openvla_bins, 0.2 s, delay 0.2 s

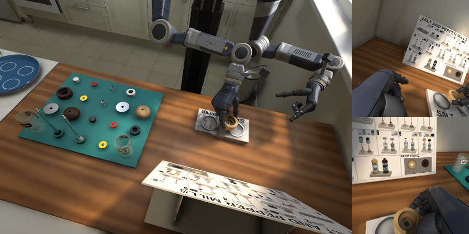R 200 15 678, 26 80 55, -76 52 -40, 35, tips 15 12 125, 15 78 125, 6 45 63, -10 42 56, -22 42 51. L 419 -39 692, -89 33 30, -11 -82 57, 72, tips 15 12 123, 15 -106 124, 6 -44 74, -10 -40 66, -22 -39 59. Base. Camera 1463, 7 -57 -82

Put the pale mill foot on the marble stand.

136 134 134 131 131 126 52 128 128 128 128 128 128 128 128 128 128 128 128 128 128 128 128 128 128 128 128 128 191 128 128 128 128 128 128 128 128 128 128 128 128 128 128 128 128 128 128
